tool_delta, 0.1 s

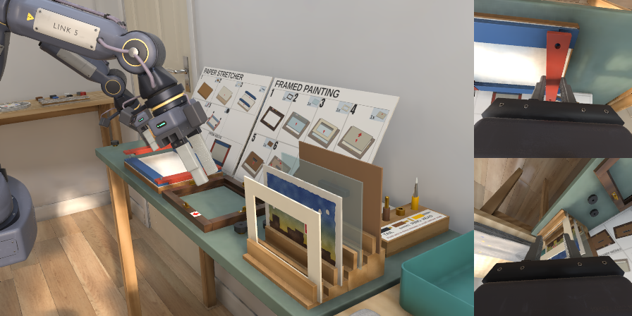R -68 257 729, 41 91 -11, 27 0 96, 42. L -284 377 1348, 35 91 21, -52 0 85, 27. Base. Camera 440, -2 31 95, 100 5 0

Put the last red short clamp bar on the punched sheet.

R500500500500500500500 L499506502500499500473 B500500500
